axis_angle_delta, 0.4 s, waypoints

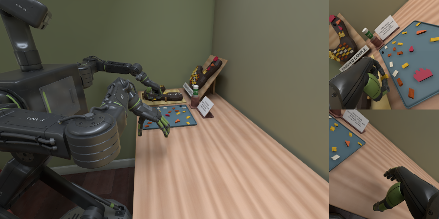R 400 70 87, -1 0 -100, 98 20 -1, 88, tips 15 -5 124, 21 98 125, 4 98 126, -12 99 122, -28 99 105. L 328 510 59, -1 0 -100, -98 -20 1, 3, tips 18 -34 106, 19 -59 108, 7 -45 65, -10 -41 58, -22 -41 52. Base. Camera 538 -524 461, -13 90 -41, 99 13 -4

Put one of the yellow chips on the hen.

right position: 0.0 0.0 0.0; rotation: 0.46 -0.11 -0.88 0.5; thumb: 0.0 0.0 0.0; index: 0.0 0.0 0.0; middle: 0.0 0.0 0.0; ring: 0.0 0.0 0.0; little: 0.0 0.1 0.0
left position: -4.2 10.0 1.3; rotation: 0.07 -0.06 -1.00 3.0; gripper: 0.0; thumb: 0.0 -0.2 -0.2; index: 0.1 0.4 -0.2; middle: 0.0 0.0 0.0; ring: 0.0 0.0 0.0; little: 0.0 0.0 0.0
base: 0.0 0.0 0.0
